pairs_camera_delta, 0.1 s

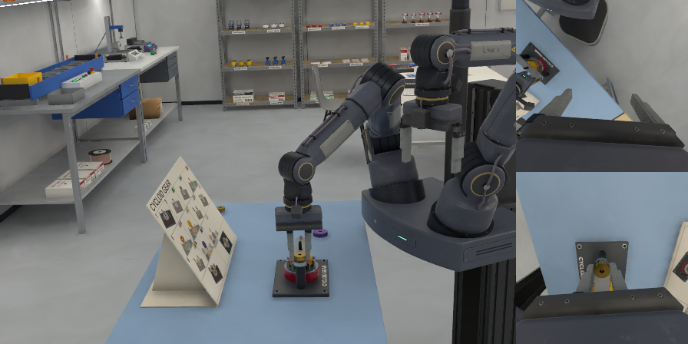R 103 203 1625, 5 96 29, -100 5 2, 28. L 353 -22 1352, 5 96 29, 65 19 -74, 110. Base. Camera 775, -5 -95 -29

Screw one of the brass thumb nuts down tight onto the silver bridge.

R: position x=+0 y=+0 z=+0 rotation rx=+0.1 ry=-0.3 rz=-0.1 grip=+10 | L: position x=+0 y=+0 z=+0 rotation rx=-0.1 ry=+0.0 rz=+0.0
